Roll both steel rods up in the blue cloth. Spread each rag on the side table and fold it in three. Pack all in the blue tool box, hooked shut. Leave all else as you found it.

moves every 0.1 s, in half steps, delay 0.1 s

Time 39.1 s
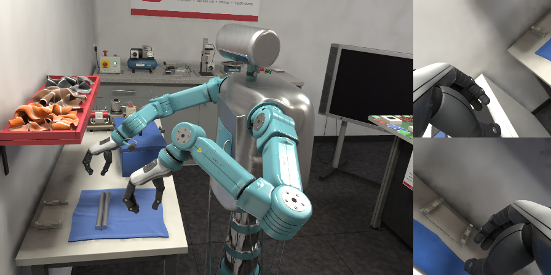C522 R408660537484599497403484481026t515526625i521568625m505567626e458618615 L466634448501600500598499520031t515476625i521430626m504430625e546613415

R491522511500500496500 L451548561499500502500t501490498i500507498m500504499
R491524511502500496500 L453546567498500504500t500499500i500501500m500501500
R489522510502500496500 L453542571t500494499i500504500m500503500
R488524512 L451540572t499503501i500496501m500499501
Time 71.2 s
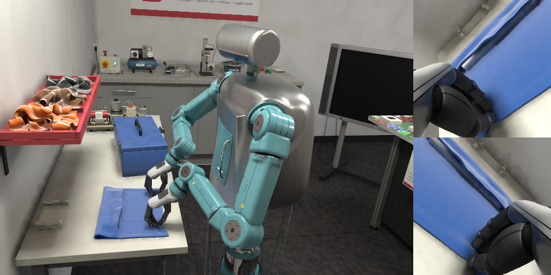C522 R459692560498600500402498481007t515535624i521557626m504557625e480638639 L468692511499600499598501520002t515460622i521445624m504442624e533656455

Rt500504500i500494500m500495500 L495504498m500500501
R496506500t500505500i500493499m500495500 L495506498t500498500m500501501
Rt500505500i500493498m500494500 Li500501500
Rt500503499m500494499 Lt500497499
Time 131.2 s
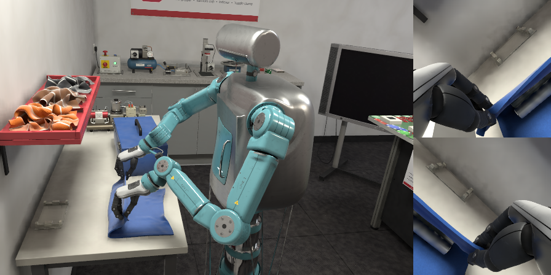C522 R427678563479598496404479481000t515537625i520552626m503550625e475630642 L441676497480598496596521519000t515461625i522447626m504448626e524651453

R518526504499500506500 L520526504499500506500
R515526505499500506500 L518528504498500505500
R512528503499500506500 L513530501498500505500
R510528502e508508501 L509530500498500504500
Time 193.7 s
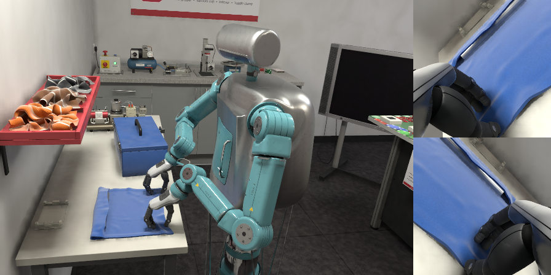C522 R459692563500600500402500481026t515526624i521567625m504567625e484640642 L469691509499600500598501519026t515474625i521434625m504433625e541659459

R496506500t500504500i500495500m500496501 L494506499t500495500i500505500m500504501
R496506500t501504500m500496501 L494508499t500494499i500505500m500504500
R494506499t501504500i500495500m500496500 L495506498t500494499i500505500m500505500
R494508499t500504500i500495500m500495500 L495506498t500494500i500505500m500505500
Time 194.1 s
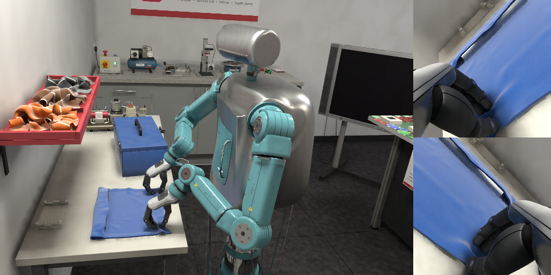C522 R458692563500600500402500481017t515530624i521562625m504562625e484639641 L468691508499600500598501519015t515469625i521440625m504438625e540659459

R496508500t500505500i500495500m500495500 L494506499i500506500
R496506500t500505500i500495500m500496500 L496506500t500495500i500506500m500505500
Rt500505500i500495500m500495500 L498508499t500493499i500506500m500505500
Rt500505500i500495500m500495500 L498508499t500497499i500506499m500505500
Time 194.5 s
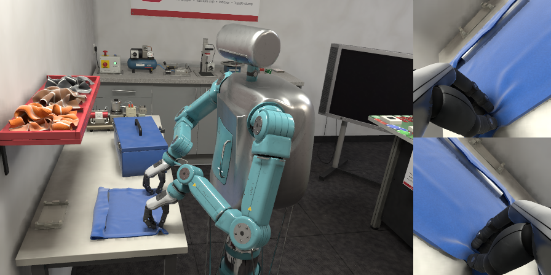C522 R457692563500600500402500481007t515534625i521556625m504556625e483639641 L467691508499600500598501519007t515466625i521445626m504443625e539659459

R502508501t500506500i500494500 Li500507498m500505500
Rt500507499i500494499m500495500 Lt500498499m500506500
Rt500502499i500493498m500494499 L503506499i499502499m500506499
Rm500494499 Lt500495499m500502499
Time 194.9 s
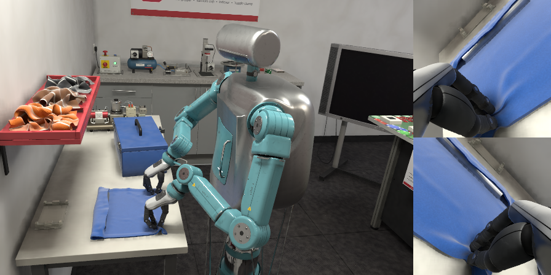C522 R457691563499600500402499481002t515536626i521552626m504553626e483639641 L466691508499600500598501519003t515466625i522449626m504448626e539659459

Rt501509497i499495498m500498498 Lt500491498i499504499
Rt501515497i499494498m500498498 Lt501487496i499508497m500503498
R504508502t501520494i499491496m500497497 Lt501484495i499510496m500504497
R502502501t503527490i498485493m500493496 L500500500t502476491i498516493m500508496
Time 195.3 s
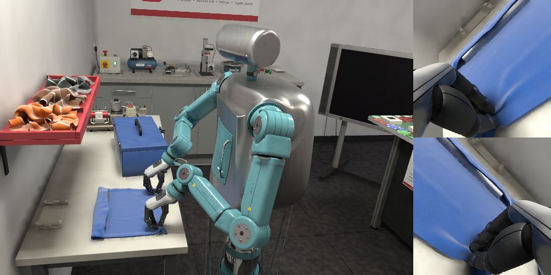C522 R456691563499600500402500481001t515535625i521551626m504552626e483639641 L466691508499600500598501519002t515465625i521449626m504448626e539659459

R502492501t504533485i497480490m501490494 L500492500t503469487i498520491m501510495
R500480500498498499500i497479490m501490495 L498480499501500498500t503469486
R497468501t504532485 L499468497t503469486
R491462500500500500500 L493462497t503468486i497520490m500509495
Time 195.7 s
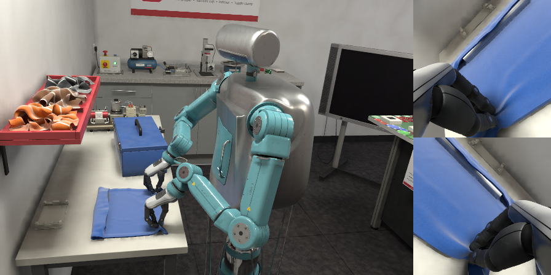C522 R457689563500600500402500480000t515538625i522552626m504551625e483639641 L466689508500600500598500519000t515464625i521450625m505451625e538659459

R487460499 L488460497
R484466497 L486466496
R484472497 L486472496
R487480499 L490480498t504468486
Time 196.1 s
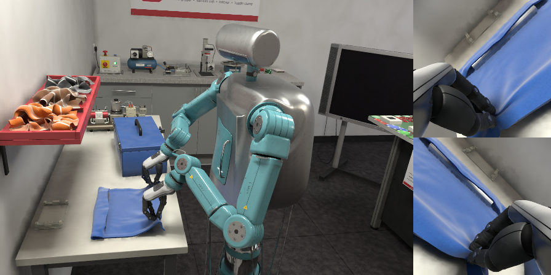C522 R454682562500600500402500480000t515538625i522551626m504551625e480636641 L464681507500600500598500519000t515464625i522451625m503451624e534658460

R492488499 L492488499m502509496
R494494499 L495494498
hold
hold
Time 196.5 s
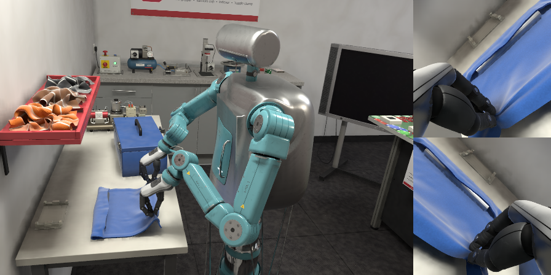C522 R452679562500600500402500480000t515538625i522551626m504551625e479635641 L462678507500600500598500519000t515463625i522452625m505451625e532657461

hold
hold
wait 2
R496492500 L496490498
R490480498499500502500 L490480498499498502500
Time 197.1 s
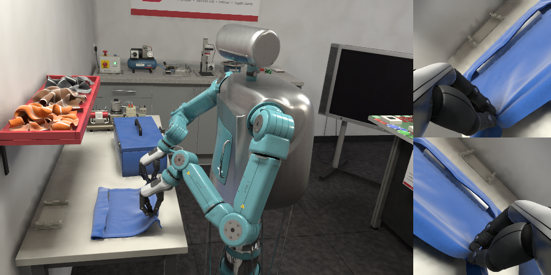C522 R452678562500600500402500480000t515538625i522551626m504551625e479635641 L462678507500600500598500519000t515463625i522452625m506451625e532657461

R482468496498500504500e484484497 L482468496498498504500
R474460495499500506500e480480496 L476460496498500505500
R467454496499500506500e478480495 L470454493498500505500
R463452495499500506500e479480493 L464452493499500506500
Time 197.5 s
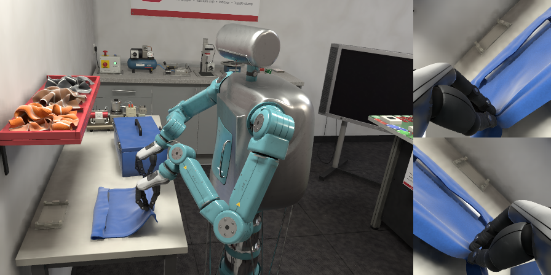C522 R448671561497600499402497480000t515538625i522551626m504551625e476633640 L458671506497600499598503520000t515463625i522452625m506451625e528656461

R459456493499500506500 L462456492499500506500
R458458492499500508500 L460460491499500508500
R456464491499500508500 L458466490497500507500
R454470491499500508500 L455470489499500508500
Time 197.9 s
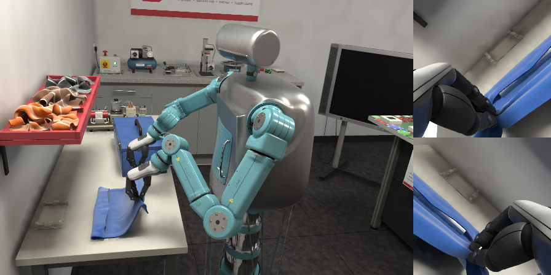C522 R439662560492600498402492480000t515538625i522551626m504551625e472629638 L450662504492600498598508520000t515463625i522452625m506451625e520653462

R451474492499500508500 L452474490498500510500e470482493
R449476491498500510500 L450476489498500510500
R446478489497500512500 L446478489497500512500
R444480488496500514500 L444480488499500513500
